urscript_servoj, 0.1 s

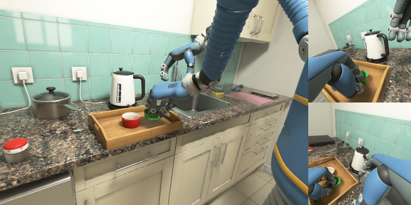R joints 164 36 -6 127 -129 -11 120, 610 -381 218, 9 32 -94, 97 -26 0, 106, tips 26 9 198, 37 141 200, 7 141 200, -22 142 194. L joints 115 -12 47 98 45 53 -31, 665 -224 67, 22 -30 -93, -98 -7 -21, 2, tips 26 -60 197, 41 -88 199, 11 -88 199, -19 -69 90. Torso joints 344. Camera 560 548 380, 16 -93 -32, -98 -19 7
servoj([2.8620, 0.6281, -0.0991, 2.2186, -2.2563, -0.1980, 2.0938]) # right
rq_move(80) # right
set_thumb([0.026, 0.009, 0.198]) # right
set_index([0.037, 0.141, 0.200]) # right
set_middle([0.007, 0.141, 0.200]) # right
set_ring([-0.022, 0.142, 0.194]) # right
servoj([2.0011, -0.2167, 0.8187, 1.7172, 0.7855, 0.9324, -0.5367]) # left
rq_move(251) # left
set_thumb([0.026, -0.060, 0.197]) # left
set_index([0.041, -0.088, 0.199]) # left
set_middle([0.011, -0.088, 0.199]) # left
set_ring([-0.019, -0.069, 0.090]) # left
set_torso([0.344])

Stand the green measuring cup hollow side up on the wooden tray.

servoj([2.8630, 0.6259, -0.1004, 2.2190, -2.2547, -0.1955, 2.0936]) # right
rq_move(79) # right
servoj([1.9504, -0.2291, 0.8047, 1.6988, 0.7447, 0.9621, -0.5008]) # left
rq_move(255) # left
set_thumb([0.029, -0.088, 0.187]) # left
set_index([0.039, -0.074, 0.194]) # left
set_middle([0.010, -0.075, 0.193]) # left
set_ring([-0.019, -0.069, 0.089]) # left
